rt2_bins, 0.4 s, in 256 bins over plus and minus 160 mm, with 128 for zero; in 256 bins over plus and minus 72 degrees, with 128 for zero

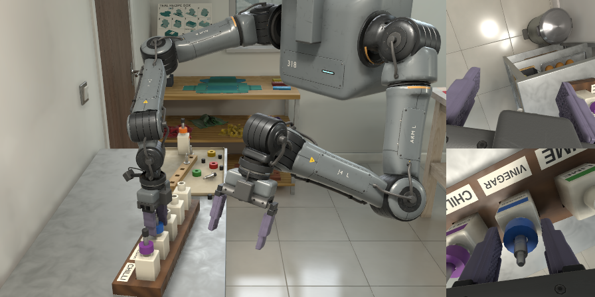R 497 -142 985, -1 0 -100, -84 -54 1, 48. L 489 220 1142, 33 1 -94, 50 -85 17, 94. Camera 966 874 1640, -52 -77 -36, -82 57 -1

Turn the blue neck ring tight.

0 128 128 128 128 128 208 125 128 128 128 128 128 128 0
